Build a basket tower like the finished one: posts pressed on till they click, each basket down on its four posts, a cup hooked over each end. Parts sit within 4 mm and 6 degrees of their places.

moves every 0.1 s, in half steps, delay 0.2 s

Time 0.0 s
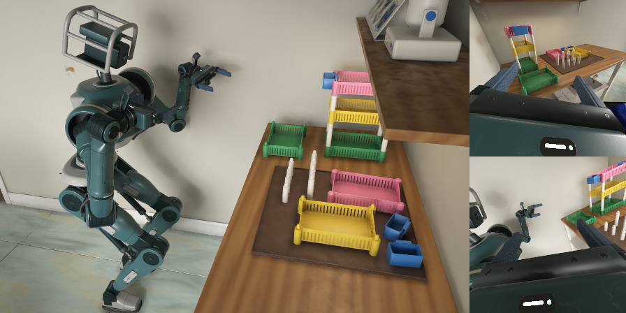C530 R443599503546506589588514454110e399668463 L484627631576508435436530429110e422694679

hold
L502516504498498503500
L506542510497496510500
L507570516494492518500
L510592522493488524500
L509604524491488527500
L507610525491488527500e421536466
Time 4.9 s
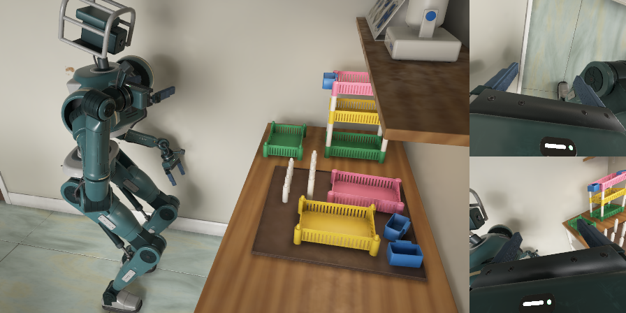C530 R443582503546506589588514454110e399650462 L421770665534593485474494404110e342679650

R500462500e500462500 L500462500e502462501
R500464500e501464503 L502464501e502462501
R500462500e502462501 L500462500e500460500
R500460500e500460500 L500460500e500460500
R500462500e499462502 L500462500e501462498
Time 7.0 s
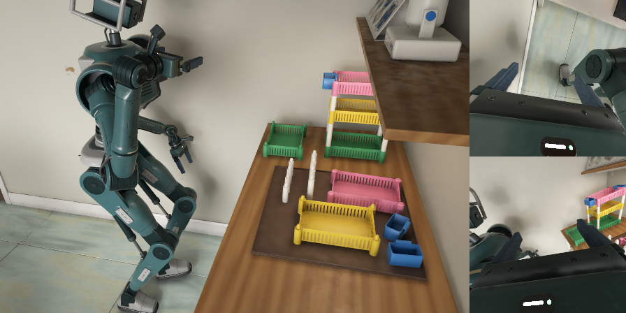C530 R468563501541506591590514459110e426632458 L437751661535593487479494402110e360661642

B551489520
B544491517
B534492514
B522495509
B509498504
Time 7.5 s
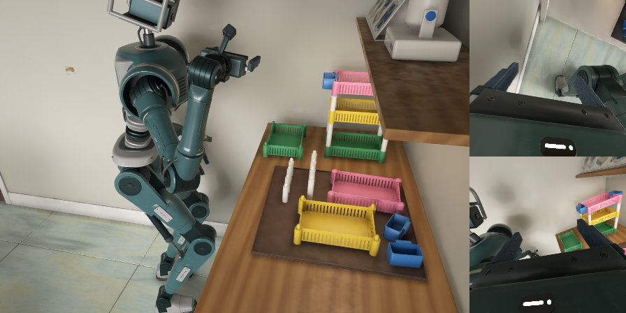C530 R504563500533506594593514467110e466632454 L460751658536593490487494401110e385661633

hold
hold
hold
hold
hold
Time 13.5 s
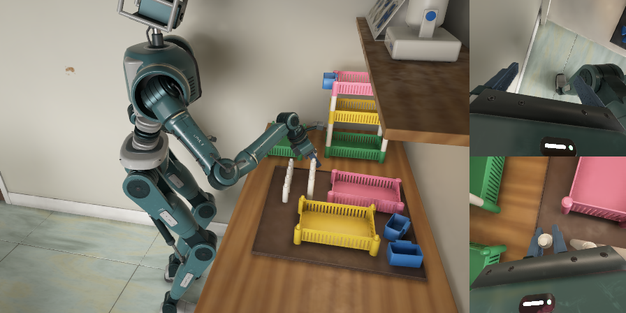C530 R574670538556582509515501401018e490649484 L464751657536593491489494401110e389661631

R474452589499480502500
R478456594499478502500e533494554
R482464598500476500500
R487470601500476500500e537478552
R492478602502478501500e539466548
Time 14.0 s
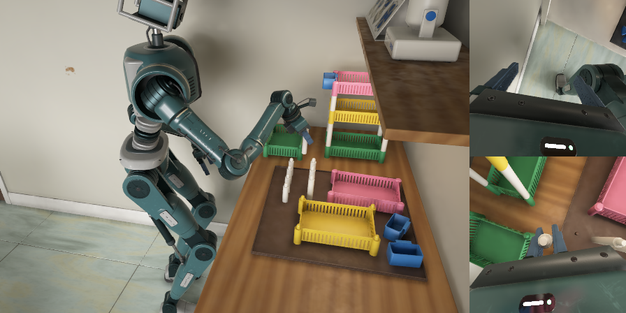C530 R568658559554582518531500405018e497647493 L464751657536593491489494401110e389661631

R495484604502478501500
R499490606500476500500
R505496607500476500500
R510502605500478500500
R514508603500478500500
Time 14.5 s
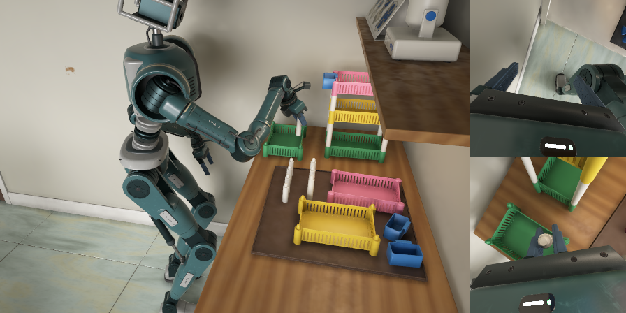C530 R567653588548583529552500414018e507640509 L464751657536593491489494401110e389661631

R519514599502478501500
R521516591502480501500
R520516569501488498500
R517512547e505472540
R512506523e504480516
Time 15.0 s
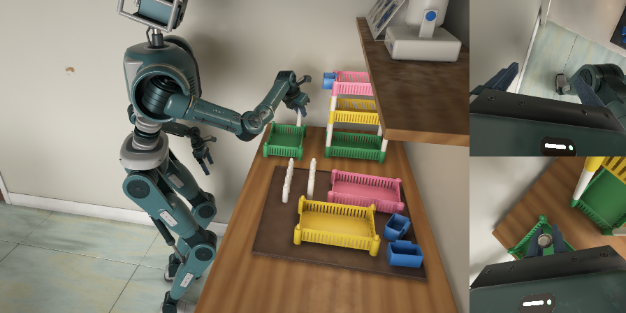C530 R571656615541583538568500426018e510632531 L464751657536593491489494401110e389661631

hold
hold
hold
hold
hold
hold
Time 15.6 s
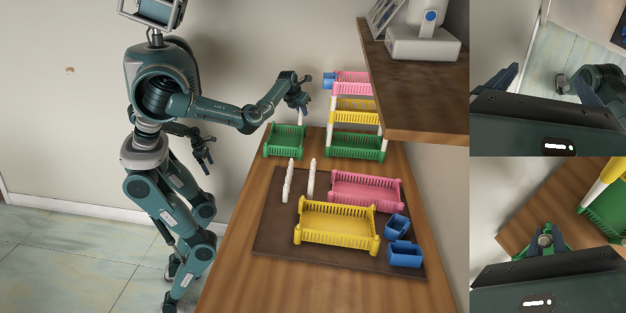C530 R573658619541583538568500427018e511628536 L464751657536593491489494401110e389661631

R516500516
R529502533e500462544
R528506535e499458546
R523512525501500498500e495472536
R513520514
R504524505
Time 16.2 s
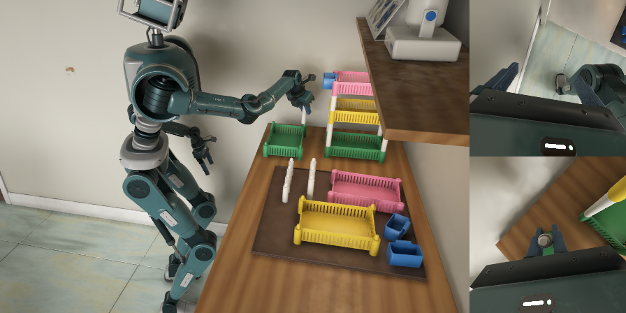C530 R578659625541583538568500427018e510622544 L464751657536593491489494401110e389661631

R500528500
R498526499
R498528499
R499536497
R499540497
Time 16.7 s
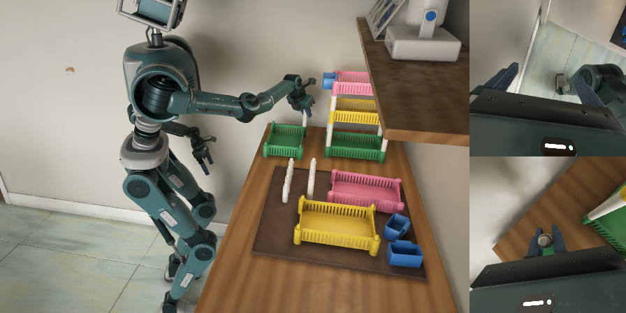C530 R579663627542582539568500427018e509622547 L464751657536593491489495401110e389661631

hold
R499532497
R499522497
R501514498
R500508500
R500506500
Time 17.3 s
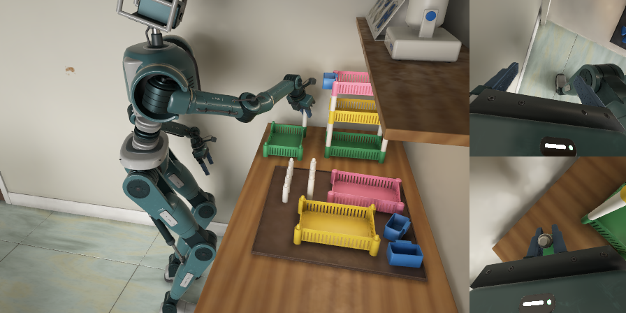C530 R579663627542582539568500427018e509622547 L464751657536593491489494401110e389661631

hold
hold
R500500500500500500500
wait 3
R500500500500500500522
hold
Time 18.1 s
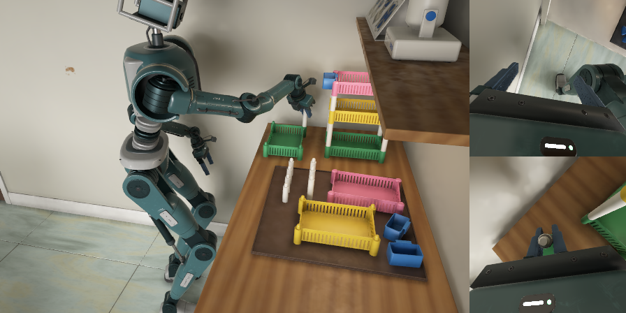C530 R579663627542582539568500427018e509622546 L464751657536593491489494401110e389661631

hold
hold
hold
hold
R497494498
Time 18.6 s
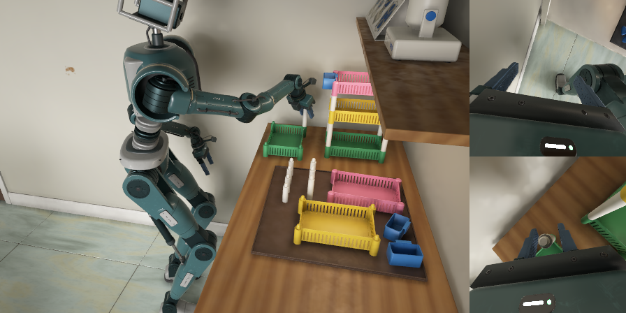C530 R579663627542582539568500427040e509622546 L464751657536593491489494401110e389661631

R488480489499500502500
R478470474499502502500
R470468448499508502500
R464476426499514502500
R463488412499520502500
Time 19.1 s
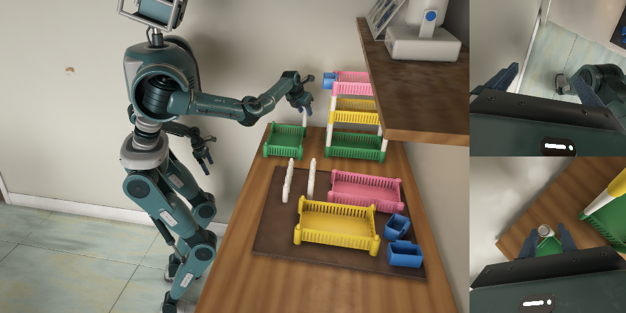C530 R576658622542583538567500426040e511623541 L464751657536593491489494401110e389661631

R466496404498524503500
R469498401497524505500
R472500401495526504500e490526429
R475502400495526504500
R478502399497526505500
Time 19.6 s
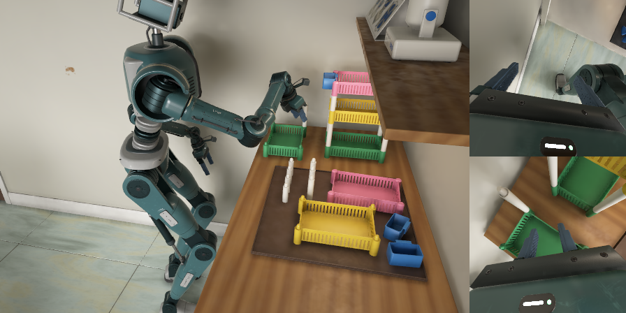C530 R567655597547584528551500414040e512631517 L464751657536593491489494401110e389661631

R480502398498526503500
R483504398498526503500
R486506397497526505500
R488504398498526503500
R489504399498526503500
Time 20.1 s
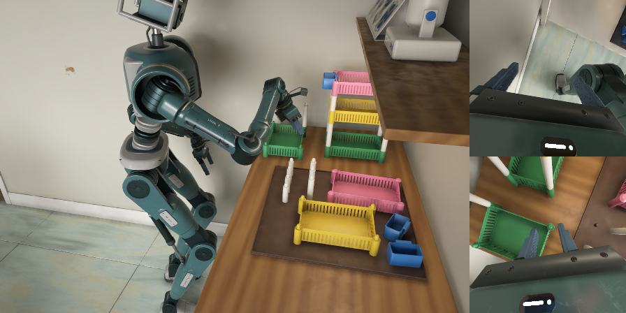C530 R561656569549586515528500404040e507636498 L464751657536593491489494401110e389661631

R492506398500526504500
R495506398500526504500
R499508398498526503500
R506508402498524503500
R510508415500518504500
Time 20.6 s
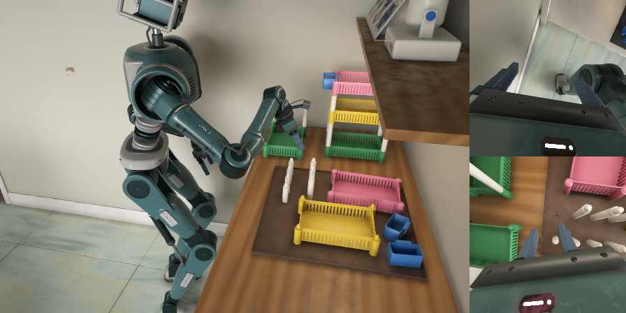C530 R559657541548588502504501400040e499636479 L464751657536593491489494401110e389661631

R513508438
R513506461
R507502483500502500500
R502500497
hold
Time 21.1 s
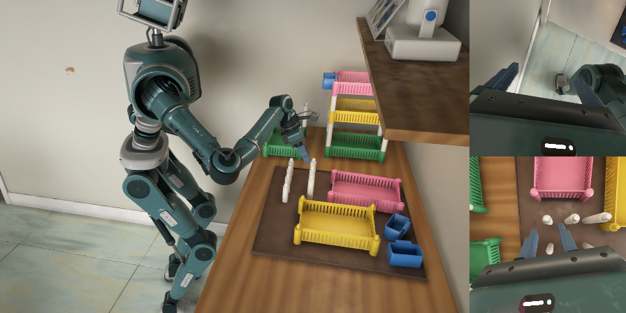C530 R562659523546589497493500400040e492634468 L464751657536593491489494401110e389661631

hold
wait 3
R512520500499500497500
R522542499500500496500
R527554497
R529556498
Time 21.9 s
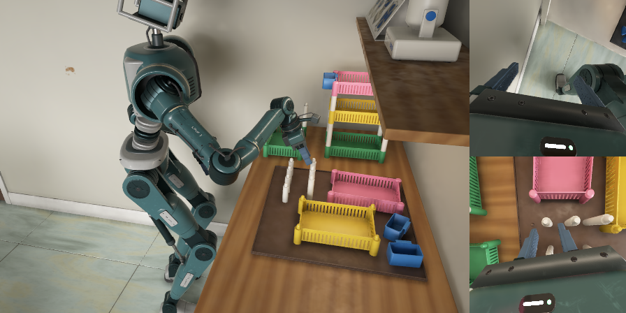C530 R564663523548588497492501400040e491635469 L464751657536593491489494401110e389661631

R528550500
R522542499
R513524498
R504508498
hold
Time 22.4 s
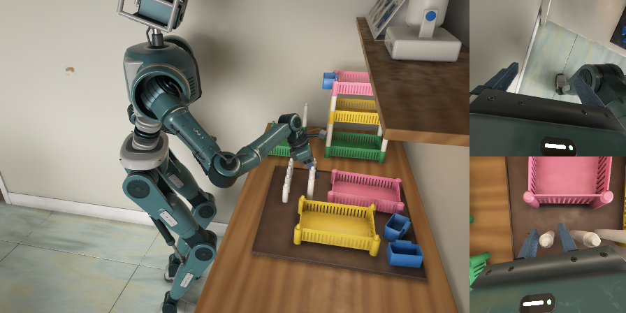C530 R570675523547588497492501400040e491638472 L464751657536593491489494401110e389661631

R500498500500500500460
hold
R500500500
hold
hold
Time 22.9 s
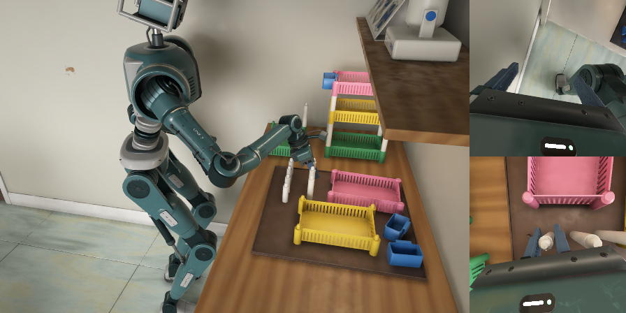C530 R570675523548588497492501400020e491639472 L464751657536593491489494401110e389661631

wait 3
R500478504
R495458516500498500500
R488454549500488500500
R479464580500480500500
R474470596500476500500
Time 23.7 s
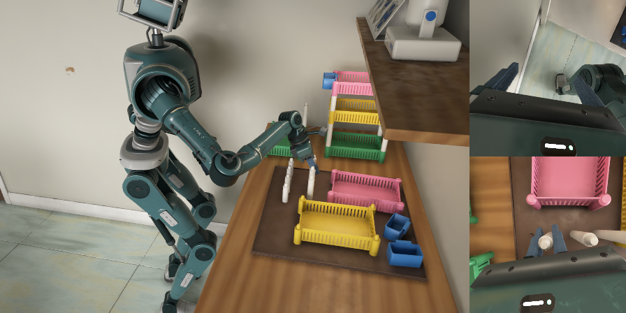C530 R570671524548588497493501400018e492637472 L464751657536593491489494401110e389661631

R474474601500472500500
R473478602499472502500
R473478602500472500500
R471482601500472500500
R471484601502472501500
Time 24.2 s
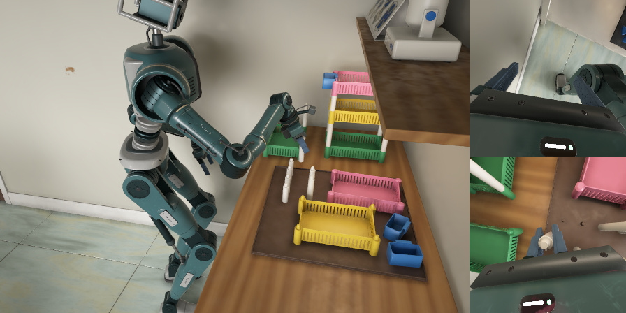C530 R563662549547588508516500401018e500637483 L464751657536593491489494401110e389661631

R471486601502472501500e522502566
R471488601500472500500
R471492601500474500500
R470492603500474500500
R471494601500472500500
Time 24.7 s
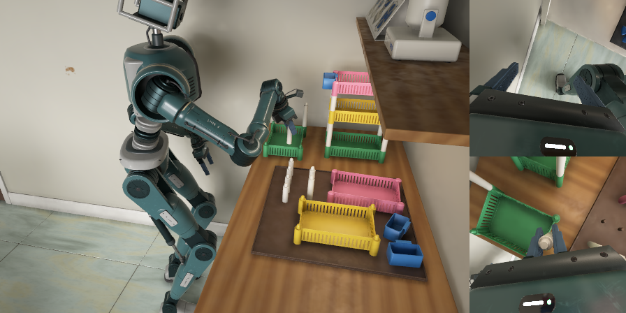C530 R554658581543588521544500410018e508637504 L464751657536593491489494401110e389661631

R471496601500472500500
R470498603502472501500
R469500602502472501500
R471500599500474500500
R472502592500478500500
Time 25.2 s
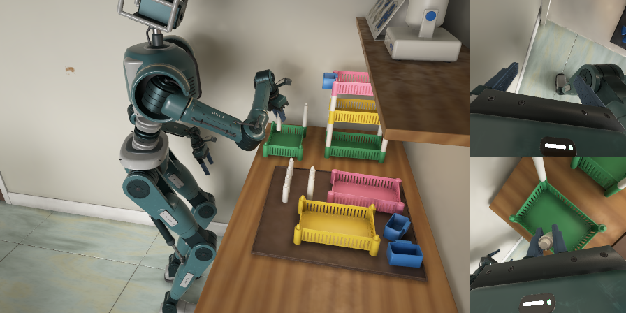C530 R547657606536588530564499423018e511634520 L464751657536593491489494401110e389661631

R478504573500488500500e488494560
R487502550
R493500524
R499500506
hold
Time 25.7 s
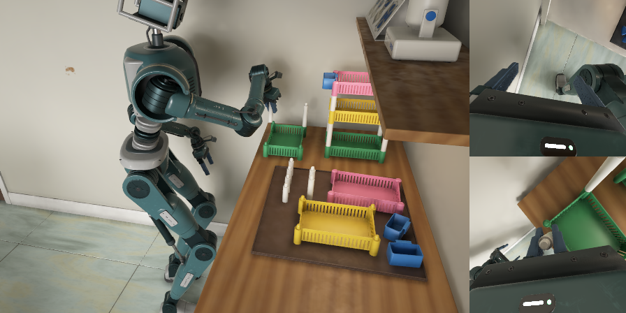C530 R540658628531589534575499434018e509631538 L464751657536593491489494401110e389661631

R500500500500498500500
hold
hold
hold
R511502513503500499500
R522506526
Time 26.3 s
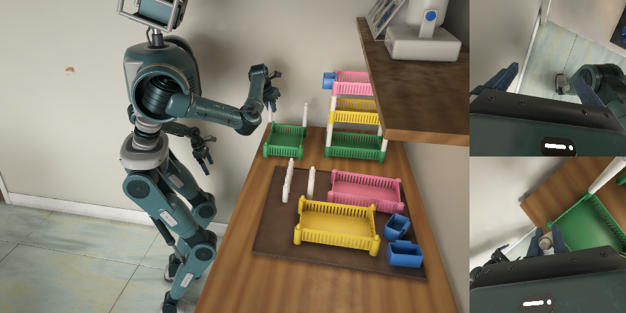C530 R540657629531589535576499435018e509630539 L464751657536593491489494401110e389661631

R520512525
R516516516e498492511
R508520507503500499500e503494499
R502524501e503498495
R500526500
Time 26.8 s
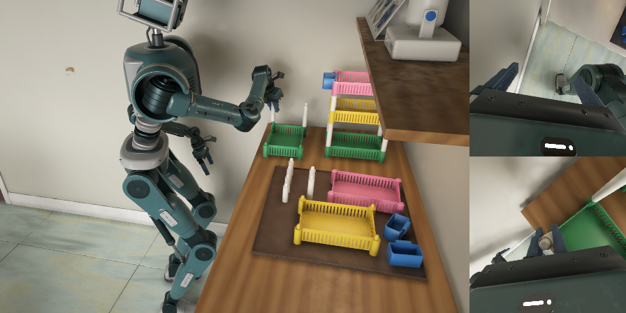C530 R544660634531588536576500435018e508629543 L464751657536593491489494401110e389661631

R498526499
R498530499
R499538497
R498538499
R499538497499502502500
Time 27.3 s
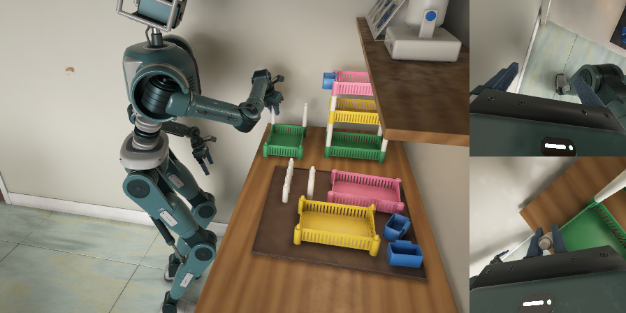C530 R544663634532587537576500435018e508629542 L464751657536593491489495401110e390661631

R499532497
R501522498
R500514500
R500508500
R500506500
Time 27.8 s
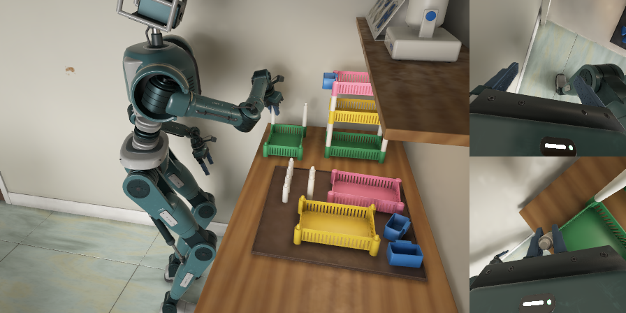C530 R544663634532587537576500435018e508629542 L464751657536593491489494401110e390661631

hold
hold
R500500500
hold
hold
hold
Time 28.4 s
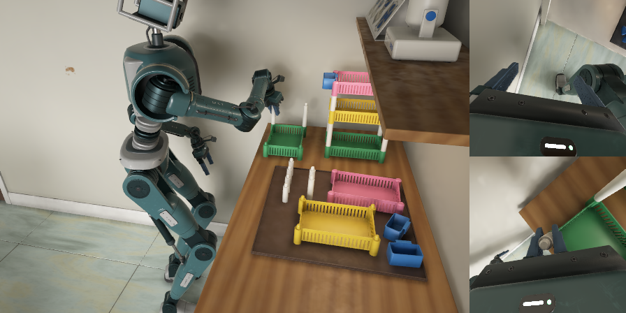C530 R544663634532588536575500434018e508628542 L464751657536593491489494401110e389661631

R500500500501500498522
hold
hold
hold
hold
R494488494499500502500
